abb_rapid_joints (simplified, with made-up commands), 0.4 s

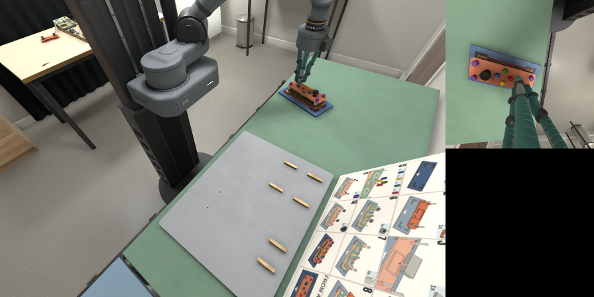R joints -92 55 40 88 -16 60 68, 386 410 82, 0 0 -100, -74 -68 -1, 21. Torso joints 720. Base. Camera 605 -362 572, -41 47 -78, 79 61 -5
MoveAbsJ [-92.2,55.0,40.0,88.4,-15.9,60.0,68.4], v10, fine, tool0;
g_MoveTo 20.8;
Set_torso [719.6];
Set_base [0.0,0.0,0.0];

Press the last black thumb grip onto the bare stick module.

MoveAbsJ [-94.7,58.1,42.3,86.8,-15.7,59.2,67.9], v40, fine, tool0;
g_MoveTo 9.8;
Set_base [0.0,0.2,0.0];
